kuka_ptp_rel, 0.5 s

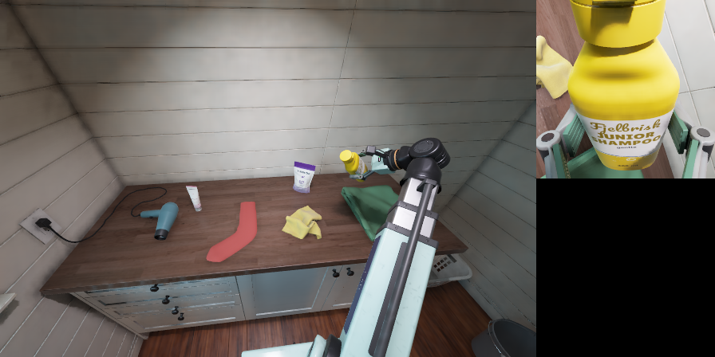R joints 40 119 43 57 50 -93 71, 584 -227 355, 70 40 -59, 71 -28 65, 74. Torso joints 640. Base. Head -6 37. Camera 42 161 734, 79 -8 -60, -10 -99 0

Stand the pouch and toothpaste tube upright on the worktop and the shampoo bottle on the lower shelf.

PTP_REL {A1 1.98, A2 5.03, A3 1.4, A4 1.2, A5 8.33, A6 -2.90, A7 22.93}
GRIP(64.5)
